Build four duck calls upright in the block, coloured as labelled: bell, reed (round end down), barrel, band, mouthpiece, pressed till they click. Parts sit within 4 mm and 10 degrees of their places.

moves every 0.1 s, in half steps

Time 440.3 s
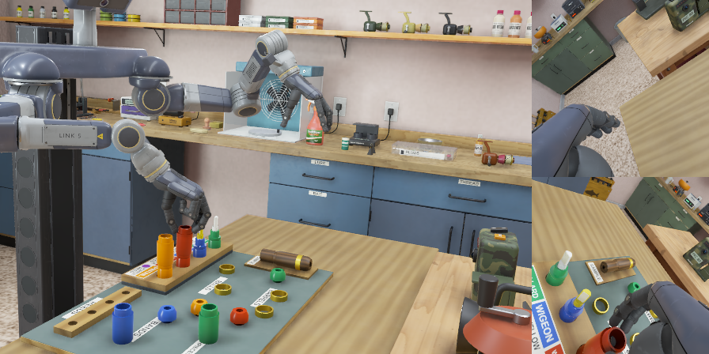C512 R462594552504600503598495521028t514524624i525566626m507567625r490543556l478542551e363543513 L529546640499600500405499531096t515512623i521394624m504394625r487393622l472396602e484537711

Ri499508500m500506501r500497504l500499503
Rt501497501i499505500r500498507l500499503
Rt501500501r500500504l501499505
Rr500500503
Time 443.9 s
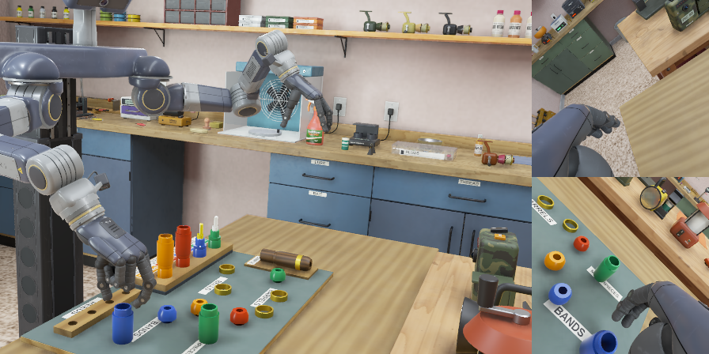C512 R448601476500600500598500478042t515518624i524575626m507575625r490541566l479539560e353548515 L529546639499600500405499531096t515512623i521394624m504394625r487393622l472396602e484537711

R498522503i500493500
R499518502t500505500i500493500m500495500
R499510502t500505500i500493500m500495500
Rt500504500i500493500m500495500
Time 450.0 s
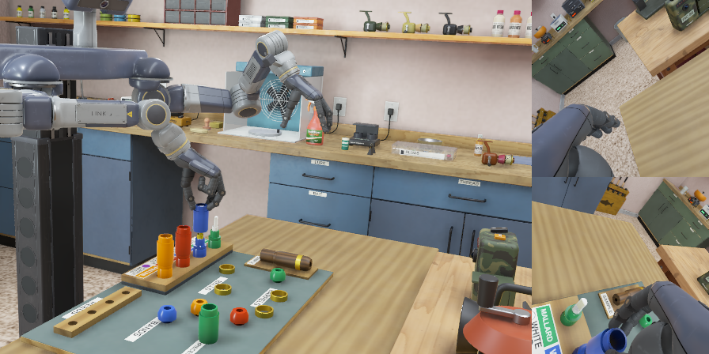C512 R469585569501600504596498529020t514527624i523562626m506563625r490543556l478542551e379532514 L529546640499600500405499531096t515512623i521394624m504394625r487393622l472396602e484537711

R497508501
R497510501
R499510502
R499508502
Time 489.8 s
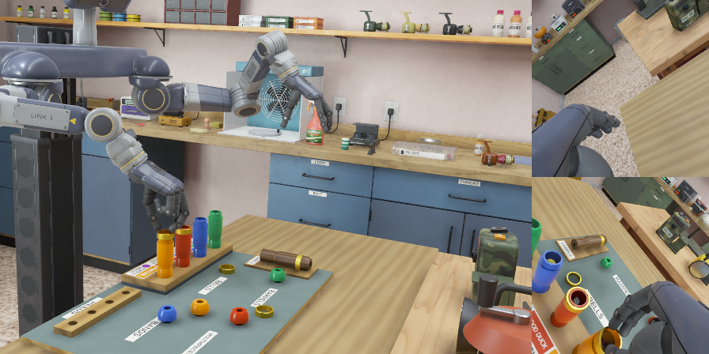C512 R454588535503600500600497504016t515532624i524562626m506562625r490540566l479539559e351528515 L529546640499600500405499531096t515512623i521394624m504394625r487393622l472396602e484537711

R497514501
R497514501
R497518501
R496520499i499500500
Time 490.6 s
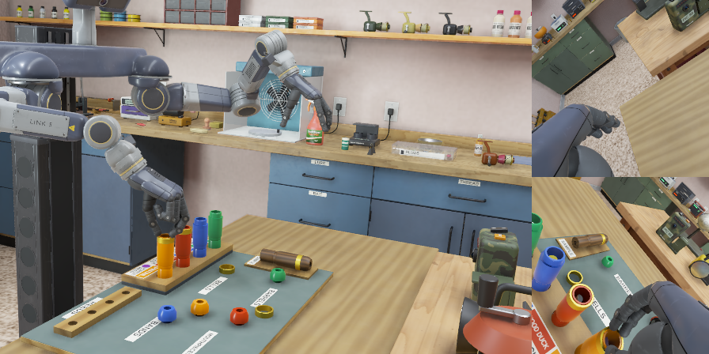C512 R455591536505600500600495504016t515531624i523562625m506562625r490540566l479539559e351531515 L528546640499600500405500531096t515512623i521394624m504394625r487393622l472396602e484537711

hold
R494516498t500502500i500499500m500500501
R496506499t501508498i500497499m500498499r500500498l500500499e500492500
R496498499t501513496i499494498m500495498r500500497l500500497
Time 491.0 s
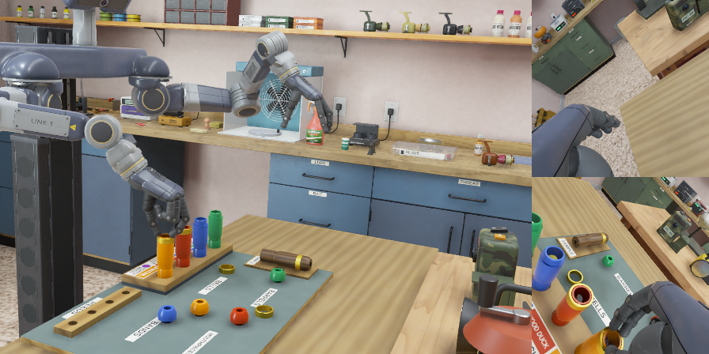C512 R455591536504600500600496504014t515532624i523561625m506561624r491540565l479539559e351530515 L529546640499600500405499531096t515512623i521394624m504394625r487393622l472396602e484537711

R496490499l501500497
R497488501t501510497i499495499r500500497
Rt502505499i499496499m500501501r500500497l501501498
Rt500490504i501505502m500505503r500500502l500500503
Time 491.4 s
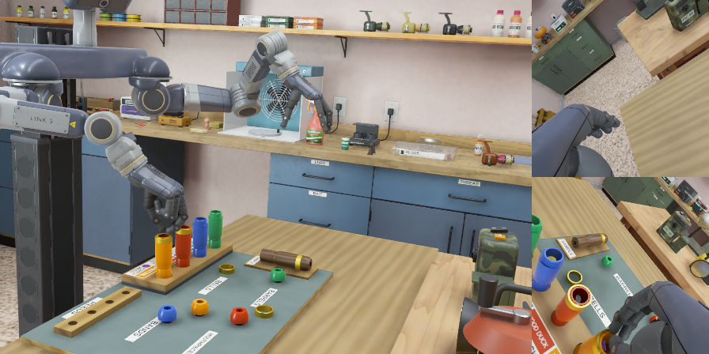C512 R454589535504600500600496504002t516541621i523557624m506558623r491540561l479540555e351529515 L529546640499600500405499531096t515512623i521394624m504394625r487393622l472396602e484537711

Rr500500502
Rt499492502r500499503
Rr499500502
hold
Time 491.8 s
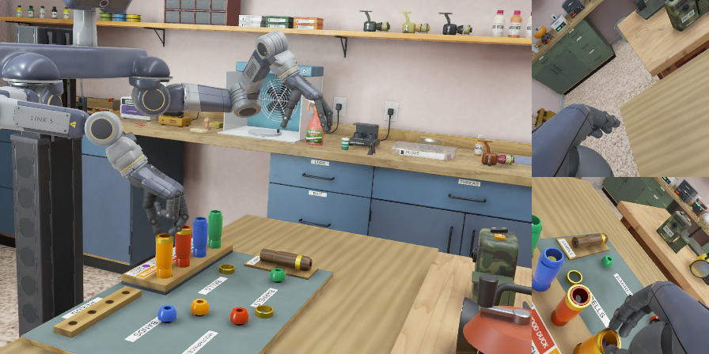C512 R454589535504600500600496504016t515531624i524562625m506562626r490540565l479539559e351529515 L529546640499600500405499531096t515512623i521394624m504394625r487393622l472396602e484537711

hold
hold
R503488499500502500500t500496500i500504500m500504500
R512480494t500488500i500512500m500513500r500500501
R534484482500504500500t500486500i500514500m500515500
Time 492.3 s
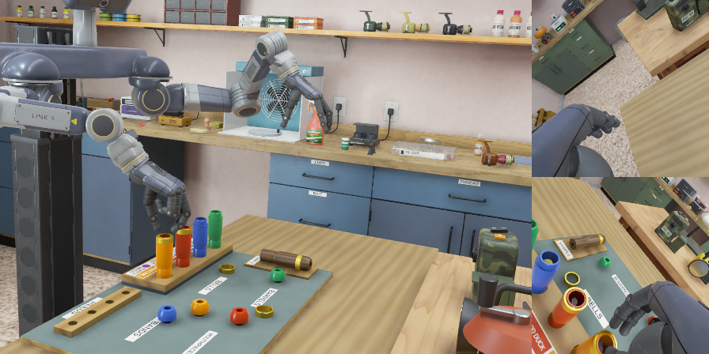C512 R456587535503600500600497503024t515527624i524566626m506566626r490540566l479539559e352529515 L529546640499600500405499531096t515512623i521394624m504394625r487393622l472396602e484537711

R559496470500506500500t500489500i500511500e562502491
R574512463499506502500e576508492
R580526461499506502500e581516495
R582534459500506500500e580526499
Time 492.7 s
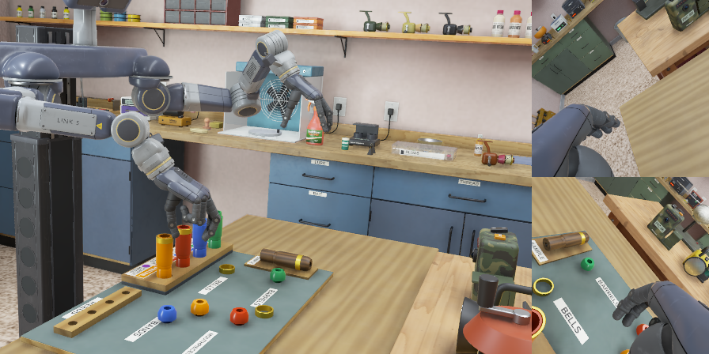C512 R471590527502600500600498499046t515517624i524577626m506578626r490540566l479539559e367530513 L529546640499600500405499531096t515512623i521394624m504394625r487393622l472396602e484537711

R579536459500508500500
R579538459498508499500
R579538459498506499500
R579540459499506502500e588536524
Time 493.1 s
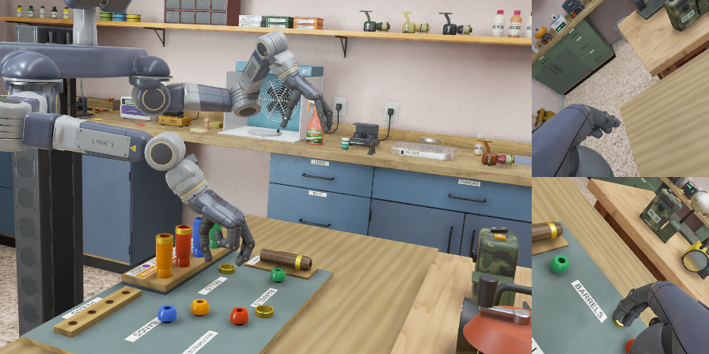C512 R489598518501600501600499494046t515516624i524577626m506578626r490540566l479539559e384538515 L529546640499600500405499531096t515512623i521394624m504394625r487393622l472396602e484537711

R578542461499508502500e585532532
R574548463498508499500e588536538
R564550466498506499500
R540544477498504499500
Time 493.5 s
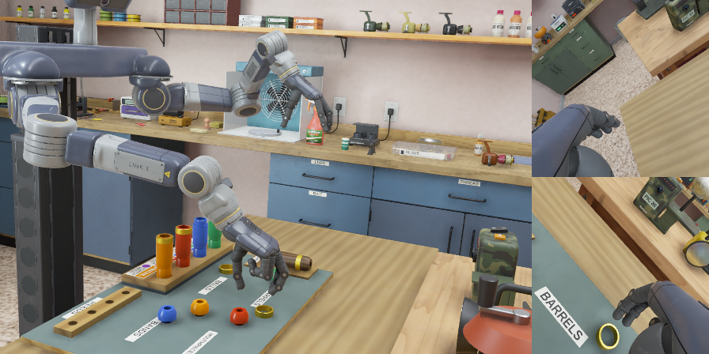C512 R505609510500600501599500489046t515516624i524577626m506578626r490540566l479539559e403546523 L529546640499600500405499531096t515512623i521394624m504394625r487393622l472396602e484536711

R518534488498504499500
R505518496
hold
R497498501
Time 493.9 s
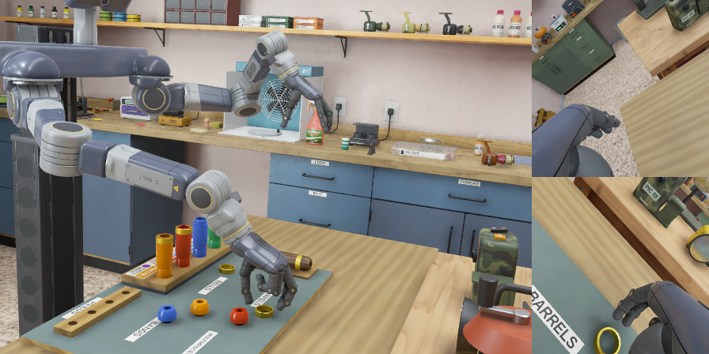C512 R508614508500600500599500487046t515516624i524577626m506578626r490540566l479539559e406549526 L529546640499600500405499531096t515512623i521394624m504394625r487393622l472396602e484536711

hold
R497500501t500505500i500496500m500495500
R497514501i500495500m500494500
R497528501t500505500i500495500m500494500
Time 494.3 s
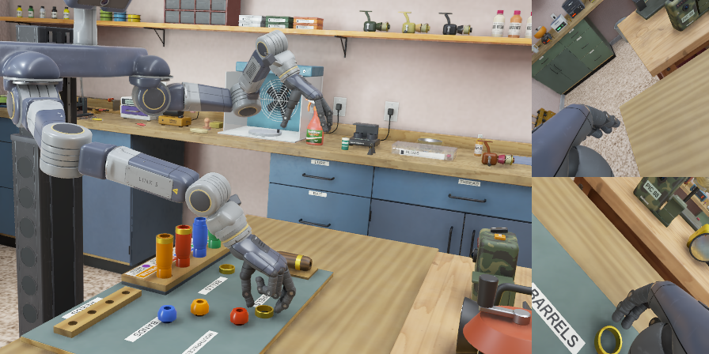C512 R508616508500600500599500487038t515520624i524573626m506573626r490540566l479539559e406550526 L529546640499600500405499531096t515512623i521394624m504394625r487393622l472396602e484536711

R499522502t500504500i500494500m500494500
Rt500504500i500494500m500494500
Rt500504500i500494500m500494500
Rt500499500i500499500m500494500
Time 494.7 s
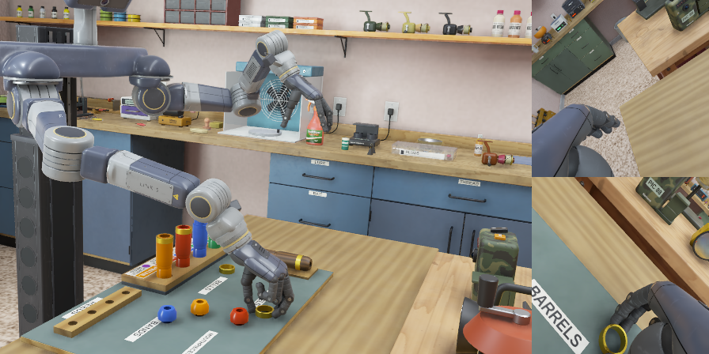C512 R508618508500600500599500487031t515522625i524568626m506568626r490540566l479539559e407552527 L529546640499600500405499531096t515512623i521394624m504394625r487393622l472396602e484536711

Rt500504499i500497499m500498499
Rt501512497i499495498m500496497r500501498l500500498
Rt502519496i499492498m500494497r500500497
Rt502518496i499492498m500493497l501500497
Ri499491498m500492498r500500497
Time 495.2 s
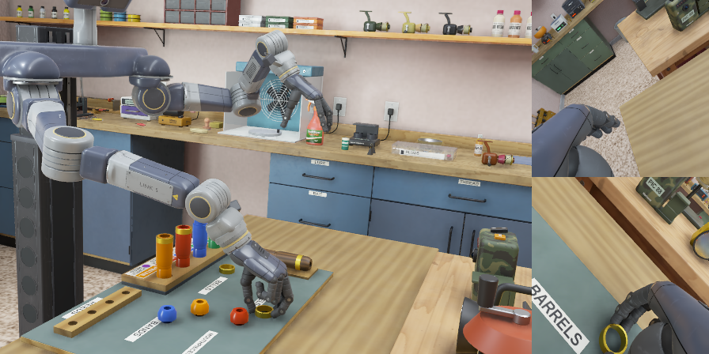C512 R508618508500600500599500487029t515524624i524568625m506567625r490540563l479539557e407552527 L529546640499600500405499531096t515512623i521394624m504394625r487393622l472396602e484536711

Rm500492497r500500497l501501498
Rl500500498
Rt501517496r500500497l500500498
R496498502
R496496502r500501497l500501498
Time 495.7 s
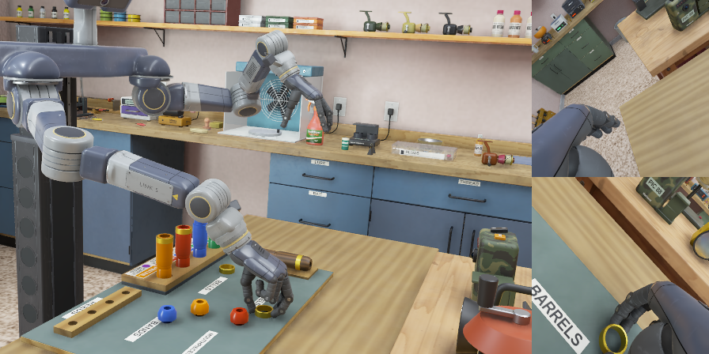C512 R508618508500600500599500487029t515524624i524567625m507567625r490540560l479540554e407552527 L529546640499600500405499531096t515512623i521394624m504394625r487393622l472396602e484536711

hold
hold
Rr500501498l500501498
hold
R496490502
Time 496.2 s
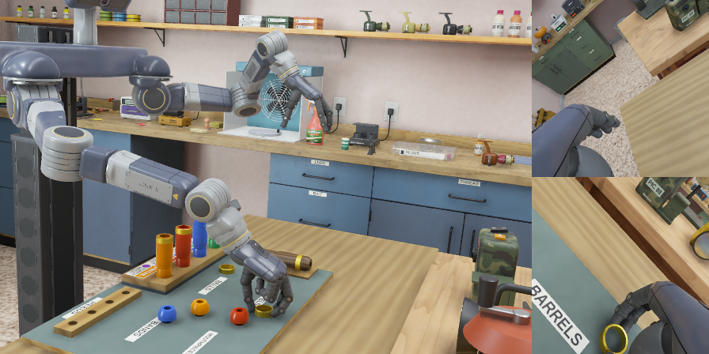C512 R508618508500600500599500487029t515524624i524567625m507567625r490541557l478541551e407551527 L529546640499600500405499531096t515512623i521394624m504394625r487393622l472396602e484536711

R494476505500498500500t502517496r500501499
R486458520500494500500
R472444544500490500500e468464473
R458442561500488500500e457454468
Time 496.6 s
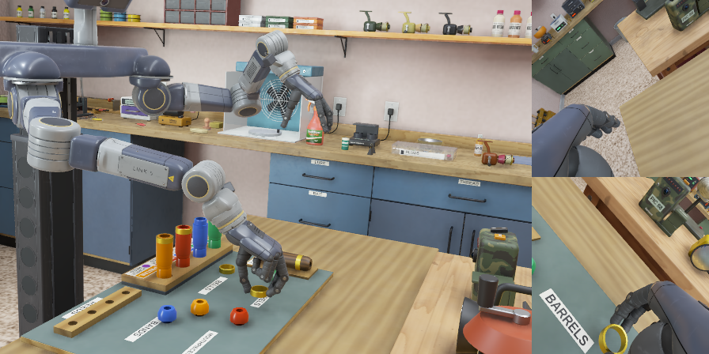C512 R504608514500600500600500492029t515524624i524567625m507567625r490542556l478542551e402546523 L529546640499600500405499531096t515512623i521394624m504394625r487393622l472396602e484536711

R450448573502488501500e449458472
R447456577503488499500e453468477
R447460580503488499500e459466482
R446464582502488501500
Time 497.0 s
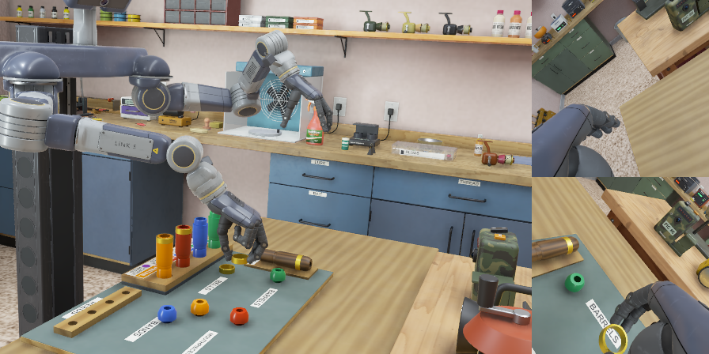C512 R493599531501600501600499501029t515524624i524567625m507567625r490542556l478542551e391537517 L529546640499600500405499531096t515512623i521394624m504394625r487393622l472396602e484537711

R447466585502488501500
R448464583502488501500
R446466582503488502500e481472496
R446466582502488501500e484468499
